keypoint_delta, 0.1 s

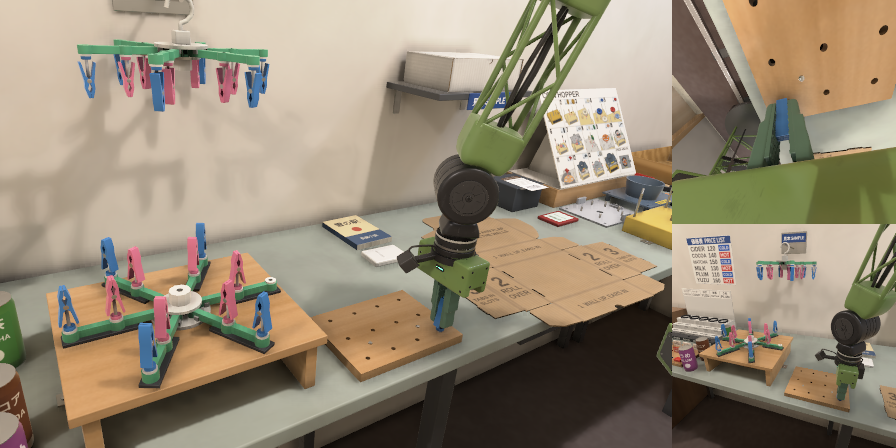R 207 468 687, 0 100 0, -53 1 85, 12. Base. Camera 497, 3 40 92, 100 -7 0

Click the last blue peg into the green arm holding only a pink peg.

R492476500493500509505500490 B500500500
